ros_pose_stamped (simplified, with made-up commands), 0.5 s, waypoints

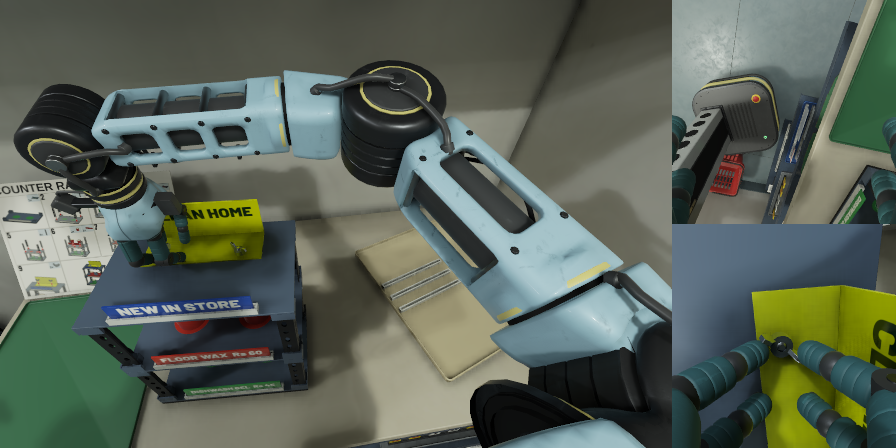R 533 8 1214, 19 -9 -98, 85 -48 21, 16, tips 19 -16 131, 19 16 131, -19 16 131, -19 -16 131. L 332 402 1121, -1 -9 -100, 99 -17 0, 112, tips 19 66 131, 19 -66 131, -19 -66 131, -19 66 131. Base. Head -32 44. Camera 123 -41 1576, 61 -38 -70, -53 -85 0
right_pose: {position: {x: 0.5326, y: 0.0079, z: 1.2140}, orientation: {x: 0.857, y: 0.505, z: 0.058, w: 0.087}}
right_gripper: {position: 0.0160}
right_thumb: {thumb_x: 0.0187, thumb_y: -0.0163, thumb_z: 0.1314}
right_index: {index_x: 0.0186, index_y: 0.0159, index_z: 0.1310}
right_middle: {middle_x: -0.0186, middle_y: 0.0161, middle_z: 0.1308}
right_ring: {ring_x: -0.0186, ring_y: -0.0158, ring_z: 0.1310}
left_pose: {position: {x: 0.3322, y: 0.4019, z: 1.1208}, orientation: {x: 0.764, y: 0.644, z: -0.035, w: 0.030}}
left_gripper: {position: 0.1117}
left_thumb: {thumb_x: 0.0188, thumb_y: 0.0664, thumb_z: 0.1309}
left_index: {index_x: 0.0186, index_y: -0.0659, index_z: 0.1307}
left_middle: {middle_x: -0.0186, middle_y: -0.0660, middle_z: 0.1309}
left_ring: {ring_x: -0.0186, ring_y: 0.0657, ring_z: 0.1308}
base: {forward: 0.0000, left: 0.0000, turn_left: 0.000}
head: {pan: -0.557, tilt: 0.770}

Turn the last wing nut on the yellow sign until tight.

right_pose: {position: {x: 0.5252, y: 0.0210, z: 1.2038}, orientation: {x: 0.995, y: 0.103, z: 0.015, w: 0.007}}
right_thumb: {thumb_x: 0.0188, thumb_y: -0.0160, thumb_z: 0.1312}
right_index: {index_x: 0.0186, index_y: 0.0160, index_z: 0.1309}
right_ring: {ring_x: -0.0186, ring_y: -0.0160, ring_z: 0.1311}
left_pose: {position: {x: 0.3324, y: 0.4020, z: 1.1207}, orientation: {x: 0.764, y: 0.644, z: -0.034, w: 0.029}}
left_thumb: {thumb_x: 0.0188, thumb_y: 0.0662, thumb_z: 0.1310}
left_index: {index_x: 0.0186, index_y: -0.0660, index_z: 0.1306}
left_middle: {middle_x: -0.0186, middle_y: -0.0669, middle_z: 0.1313}
left_ring: {ring_x: -0.0186, ring_y: 0.0658, ring_z: 0.1307}
base: {forward: 0.0000, left: -0.0001, turn_left: 0.000}
